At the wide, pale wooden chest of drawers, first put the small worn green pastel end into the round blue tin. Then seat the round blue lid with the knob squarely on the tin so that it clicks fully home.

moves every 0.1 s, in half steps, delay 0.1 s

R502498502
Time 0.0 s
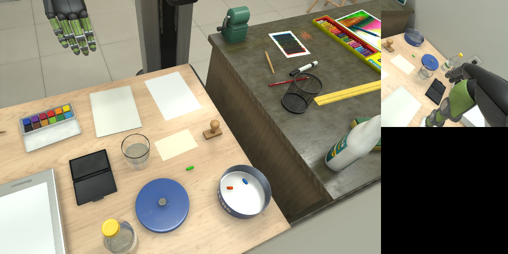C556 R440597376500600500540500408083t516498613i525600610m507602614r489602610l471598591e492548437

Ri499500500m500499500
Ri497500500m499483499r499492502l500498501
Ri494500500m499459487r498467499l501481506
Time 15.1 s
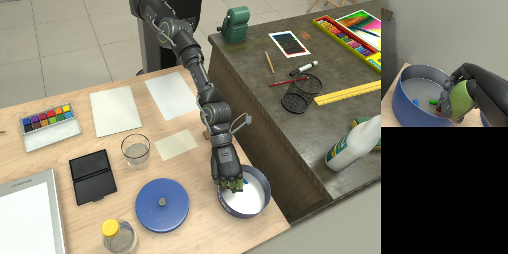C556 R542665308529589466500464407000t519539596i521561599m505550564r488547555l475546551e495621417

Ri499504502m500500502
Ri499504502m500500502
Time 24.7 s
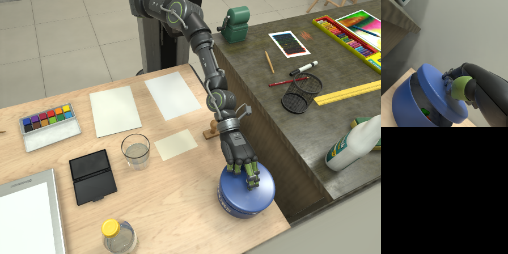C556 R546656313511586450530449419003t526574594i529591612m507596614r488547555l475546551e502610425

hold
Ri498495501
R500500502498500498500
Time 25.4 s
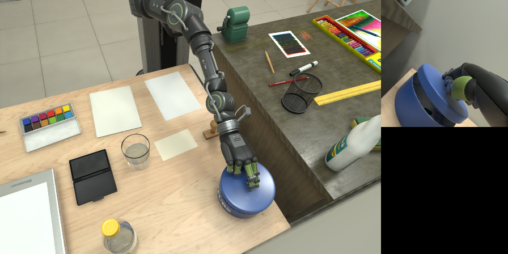C556 R546658313512585449529448420003t526575594i529591612m507596614r488547555l475546551e502611425

R500510502
R500510502
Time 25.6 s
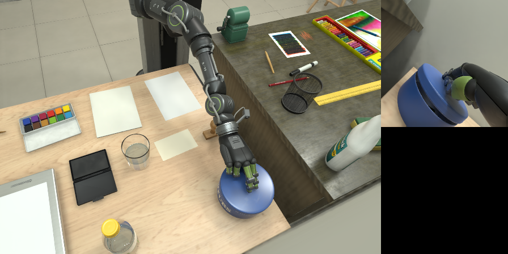C556 R546660313513585449529447420003t526575594i529591612m507596614r488547555l475546551e503613425

R500510502
R500508502
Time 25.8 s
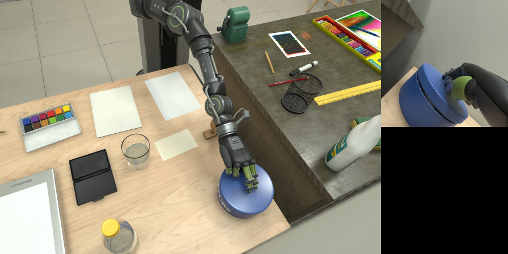C556 R546661313513585449529447420003t526575594i528592612m507596614r488547555l475546551e503614425

R500508502i498495501
R500510502m502495500
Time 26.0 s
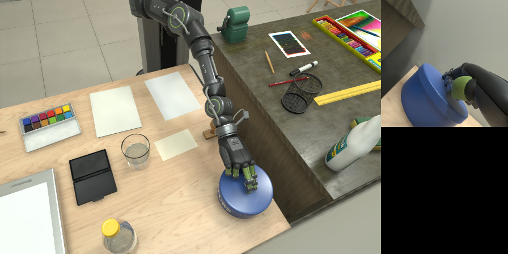C556 R546662313513585449529447420003t526575594i528592612m507596614r488547555l475546551e503614425

R502510502
R500508502
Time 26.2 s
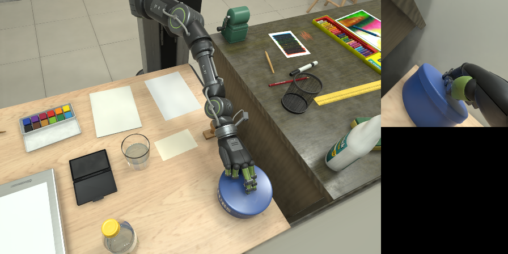C556 R546663313513585449529447420003t526575594i528592612m507596614r488547555l475546551e503615425

hold
hold
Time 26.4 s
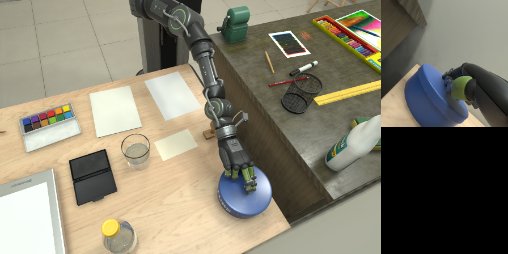C556 R546664313513585449529447420003t526575594i528592612m507596614r488547555l475546551e504616425

R500500500
hold
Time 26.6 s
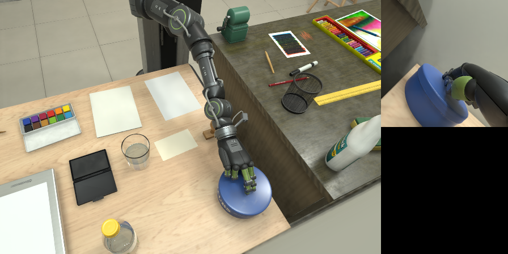C556 R546664313513585449529447420003t526575594i528592612m507596614r488547555l475546551e504616425

hold
R500504502
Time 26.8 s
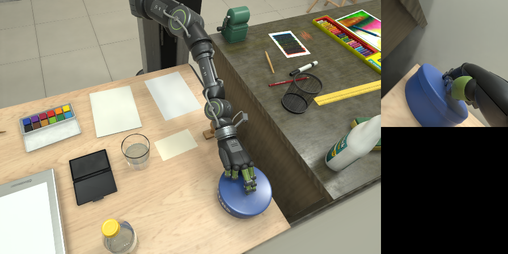C556 R546665313513585449529447420003t526575594i528592612m507596614r488547555l475546551e504616425

R500510502
R500514502
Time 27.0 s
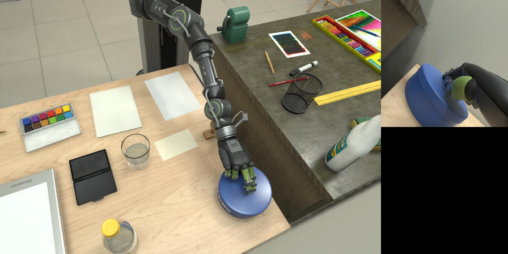C556 R546665313513585449529447420003t526575594i528592612m507596614r488547555l475546551e504616425

R500520502i498495501
R500524500m502494501
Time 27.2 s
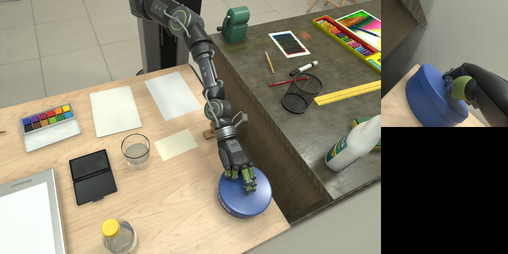C556 R546665313513584448529446421003t526575594i528592612m507597613r488547555l475546551e504617425

R498526500
R498530500
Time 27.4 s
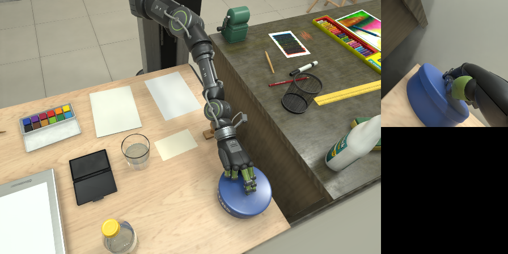C556 R546666313514584447529446421003t526576593i528593612m507597613r488547555l475546551e504618425

R498532502
hold
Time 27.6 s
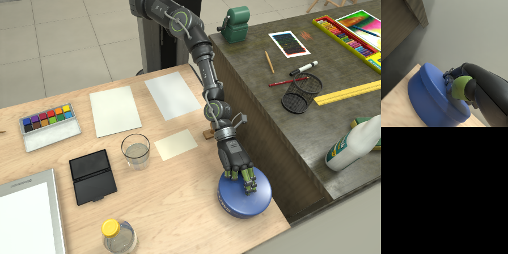C556 R547666313514584447529445421003t526577592i528594612m508597613r488547555l475546551e504619425

R498530502m501495501
hold
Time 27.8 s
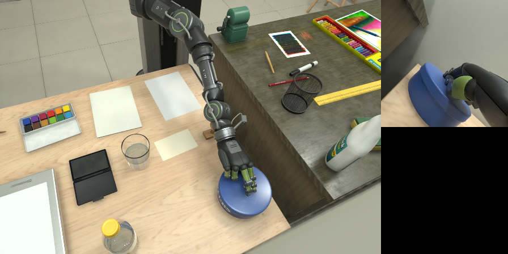C556 R547666313514583446529445422004t526577592i528595611m508598613r488547555l475546551e505620425

hold
Rt497493507i500505498m500505499
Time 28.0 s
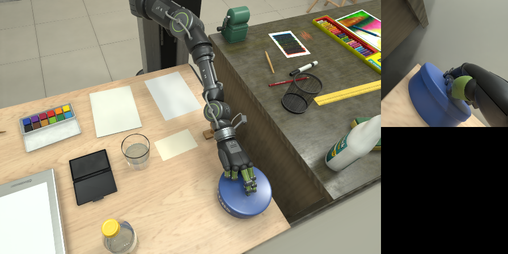C556 R547667313514583446528444422004t526577592i528595611m508598613r488547555l475546551e505620425

Rt494483514i500504499m500508498
R496528500m500508498
